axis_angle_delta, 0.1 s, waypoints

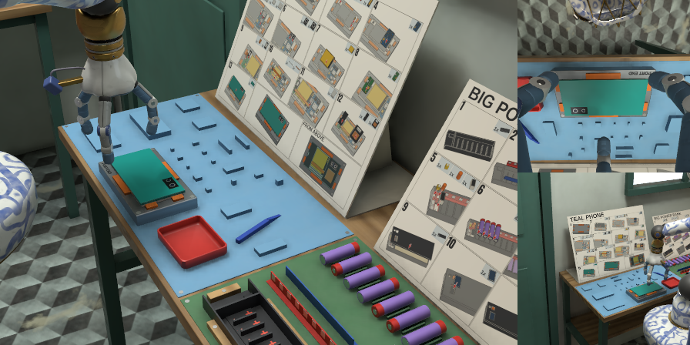R 334 -113 122, 0 0 -100, 70 72 1, 109, tips 0 -63 147, 54 31 147, -54 31 147. Base. Camera -206 -1054 717, 57 62 -53, 73 -68 0

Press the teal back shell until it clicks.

done
